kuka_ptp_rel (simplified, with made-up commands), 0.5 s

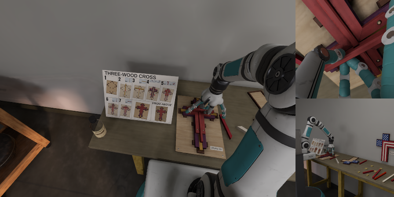R joints 6 14 121 -1 48 -4, 479 -46 53, -6 0 -100, 100 -2 -6, 7, tips 0 -12 146, 98 -32 141, 7 9 146, -6 9 146, -89 -29 145. Torso joints 527. Base. Camera 15 198 705, 60 9 -80, 15 -99 0

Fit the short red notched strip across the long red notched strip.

PTP_REL {A1 -0.25, A2 0.57, A3 0.20, A4 -0.42, A5 -0.75, A6 0.42}
GRIP(0.0)
